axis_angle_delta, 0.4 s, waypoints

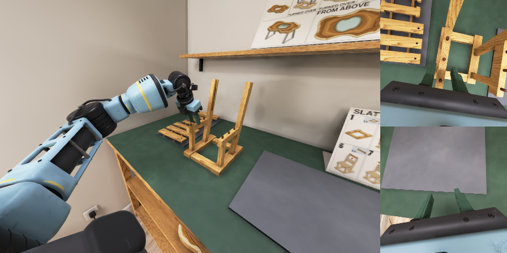R 456 -214 150, 55 16 -82, 27 -96 -1, 52. L 631 432 187, 43 -1 -90, -3 -100 0, 36. Base. Head 43 26. Camera 203 62 434, 66 61 -44, 68 -73 0

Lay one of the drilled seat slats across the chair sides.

right position: 0.0 0.0 0.0; rotation: 0.28 -0.60 0.75 0.6
left position: -4.3 -1.3 1.0; rotation: -0.02 -0.04 -1.00 14.8
base: 0.0 0.0 0.0
head: -0.1 0.0
